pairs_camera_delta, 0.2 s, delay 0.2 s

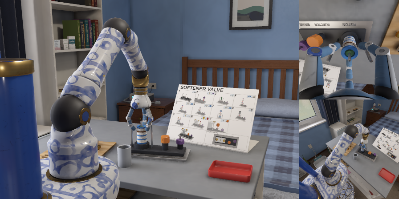R -36 121 1427, 2 98 19, -71 -12 70, 52, tips 0 -34 146, 30 18 146, -29 17 146. Base. Camera 510, -2 -98 -19

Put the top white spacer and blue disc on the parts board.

position x=+0 y=+4 z=+1 rotation rx=+0.1 ry=+0.0 rz=+0.0 grip=-12 thumb thumb_x=+0 thumb_y=+7 thumb_z=+0 index index_x=-4 index_y=-3 index_z=+0 middle middle_x=+6 middle_y=-3 middle_z=+0
